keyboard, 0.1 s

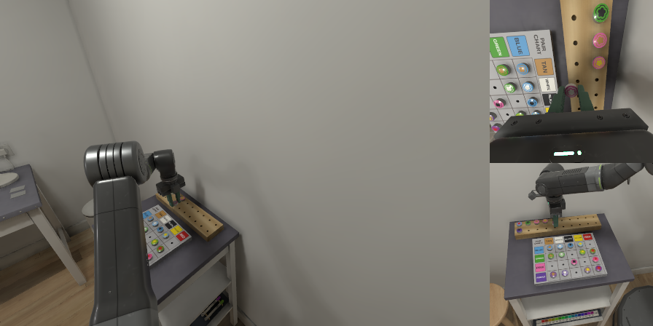R -322 605 713, 0 100 0, 66 0 75, 25. Camera 685, 0 49 87, 100 0 0

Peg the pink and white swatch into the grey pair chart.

> a14 s17 x25
